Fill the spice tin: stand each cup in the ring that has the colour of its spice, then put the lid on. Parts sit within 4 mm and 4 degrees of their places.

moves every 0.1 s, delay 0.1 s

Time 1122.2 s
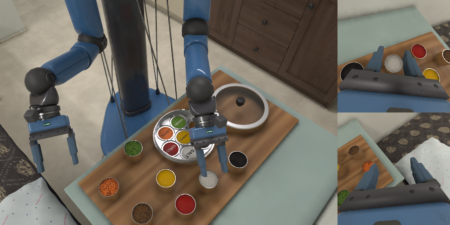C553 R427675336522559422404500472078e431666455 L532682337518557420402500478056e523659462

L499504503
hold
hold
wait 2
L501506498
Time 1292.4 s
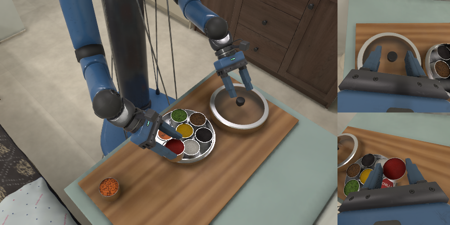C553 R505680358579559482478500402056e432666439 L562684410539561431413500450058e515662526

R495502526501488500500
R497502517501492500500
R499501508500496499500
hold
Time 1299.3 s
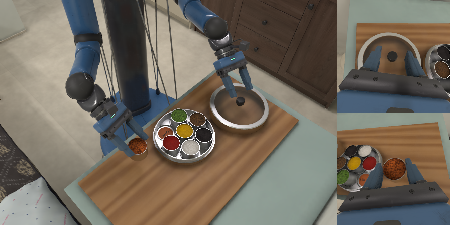C553 R480680358567561458447500415056e427666459 L562684410540561431414500449058e515662526

R533500542500487499500
R529501537500487500500
R524502531500487500500
R517502522500489499500
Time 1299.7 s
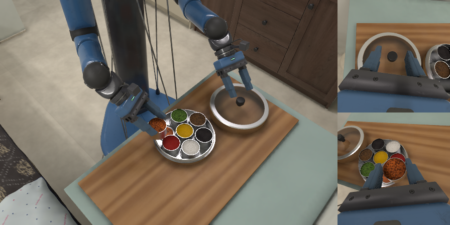C553 R494680376574560472465500406056e422664465 L562684410540561431414500449058e515662526

R510502514500493499500
R505501507
R501500502500499500500
hold
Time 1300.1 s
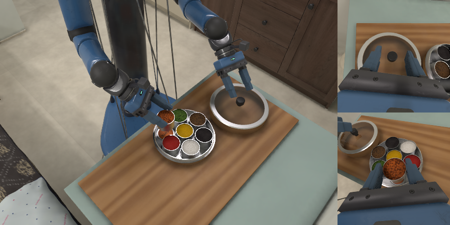C553 R499681383578560480475500403056e420664465 L562684410540561431414500449058e515662526

hold
R500512500 L501505498
R501523500 L502510496
R501525500 L502513496
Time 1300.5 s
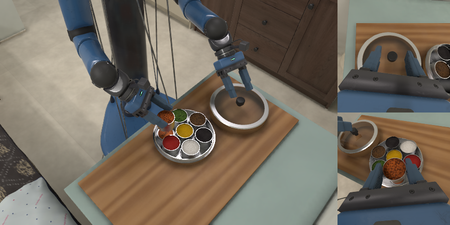C553 R499683383578560481476500403056e420664465 L562684410540561431414500449058e515662526

R500521500 L502513496
R499516500 L502511497
R499510500 L502509497
R500506501 L501507498
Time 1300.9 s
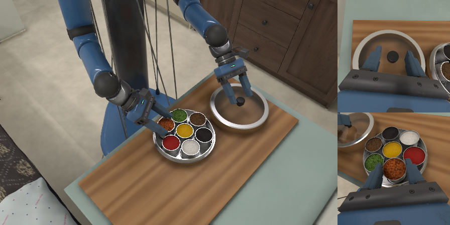C553 R499692383578560481476500403056e420664466 L563690408540561431414500449058e515662524

R500503500500500500510 L501505499500500500460
R500502500500500500505 L501503499
L501502499
hold
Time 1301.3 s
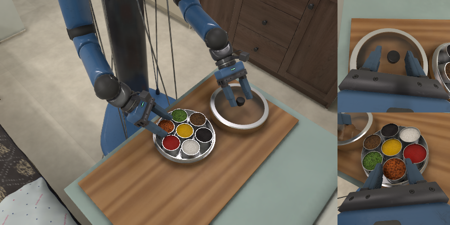C553 R499694383578560481476500403061e420664467 L563692407540561431414500449058e516663524

hold
hold
hold
hold
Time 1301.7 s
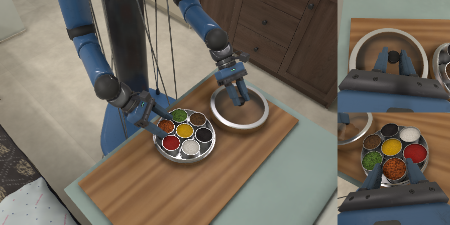C553 R499695383578560481476500403061e420664467 L563693407540561431414500449029e516663523

hold
R500491499 L499491500
R498482498500500500508 L498481499500501500500
R493475493500502500500 L493472495500503500500
R487472487500505500500 L486468491500505500500
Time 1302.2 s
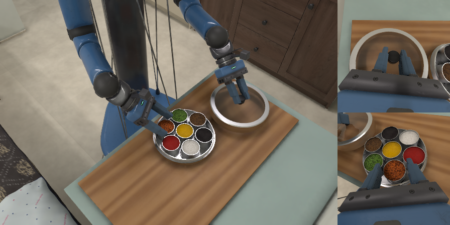C553 R499691382578560481476500403061e420664466 L563689407540561431413500450029e516663523

R478476477500506500500 L474471485500508500500
R471482469500507500500 L464477479500509500500
R467489465500508500500 L458484475500509500500
R466494464500508500500 L456491473499510500500
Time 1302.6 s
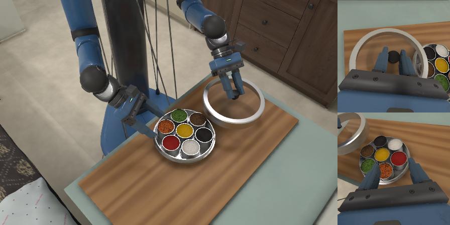C553 R490681373576560474467500405069e425665463 L553677401533561428409500459029e520664518

R466498464500508500500 L455496473499510500500
R466500465500508501500 L455499474500510500500
R470502470500508501500 L455502475500510500500
R475502475500507500500 L456504475500509501500
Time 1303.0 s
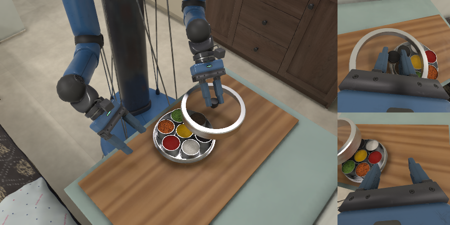C553 R475679357572560465456500410069e429666454 L533675389522561424404500473029e524666509

R483502482500506500500 L462505478500509501500
R489502489500504500500 L469506482500509500500
R495501495 L478505488500508500500
L486503493500505500500
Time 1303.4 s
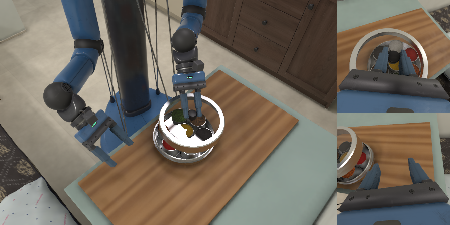C553 R467680349569560459449501414069e429666450 L517677379511561422401500486029e524667499

L494501497
hold
hold
hold
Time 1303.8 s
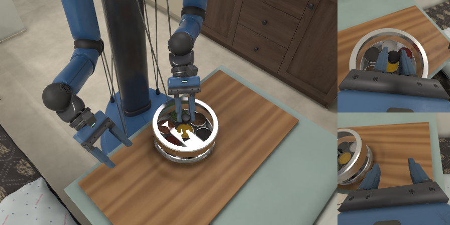C553 R467680348569560459449500414069e429666449 L513678377508561421400500490029e523667498

hold
L500507500
L500515500
L500516500499501500500
L500513501
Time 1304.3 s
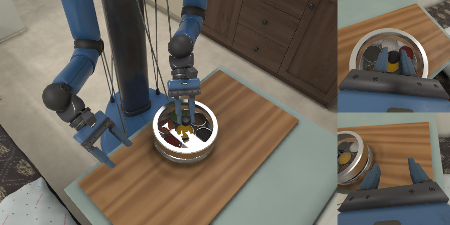C553 R467680348569560459449500414069e429667449 L513681377508561421401500490029e524667498

L500510501
L500508501
L500507500
L500506500
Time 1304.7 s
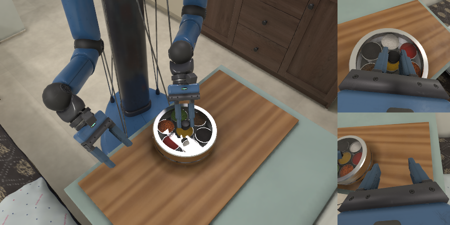C553 R467680348569560459449500414069e429666449 L513687377507560421400500491029e524667500

L500504500
L500502500500500500523
hold
hold
